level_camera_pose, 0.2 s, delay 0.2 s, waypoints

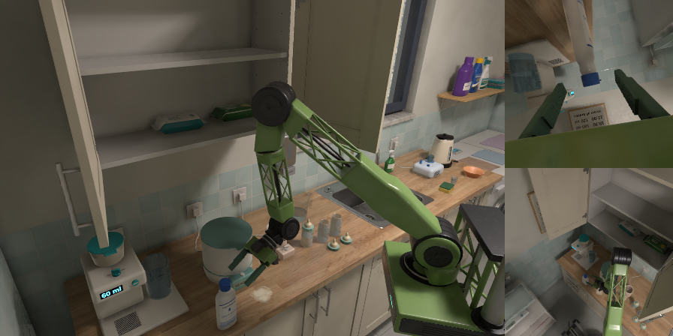R -47 843 894, -68 50 -53, 62 0 -79, 86. Camera 1045, 0 43 90, 100 0 0
R488711473432550447562500421086

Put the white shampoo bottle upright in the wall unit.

R488712473432550447562500421086
